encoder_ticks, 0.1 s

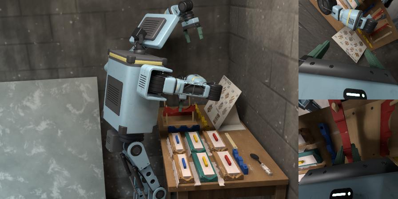R joints 86 20 -89 115 82 -88 120, 306 -17 116, -13 5 -99, 43 90 -1, 20. L joints 142 -1 -74 61 118 -103 83, 383 -82 589, 14 -25 -96, -13 96 -26, 110. Torso joints 501. Base. Camera -777 -1731 877, 42 85 -32, 89 -46 -5
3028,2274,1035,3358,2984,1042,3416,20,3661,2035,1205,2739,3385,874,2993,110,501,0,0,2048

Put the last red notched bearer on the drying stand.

2986,2273,1001,3333,2927,1074,3397,0,3662,2035,1205,2739,3385,874,2993,110,501,0,0,2048
